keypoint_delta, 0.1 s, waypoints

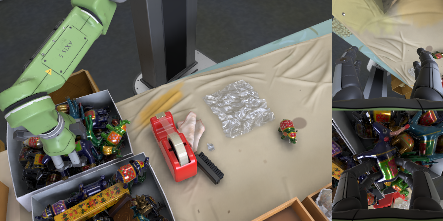R -255 653 347, 3 99 15, -11 -15 98, 38, tips 18 -32 146, 18 22 146, -18 32 146, -18 -22 145. L 508 541 701, 0 100 0, -37 0 -93, 126, tips 18 74 147, 18 -74 147, -18 -74 147, -18 74 147. Camera 759, -4 82 58, 100 5 0

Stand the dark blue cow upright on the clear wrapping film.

R501483500498497513502502486t501531489i500458477m500457481r500537481 L500501499499501501501499500
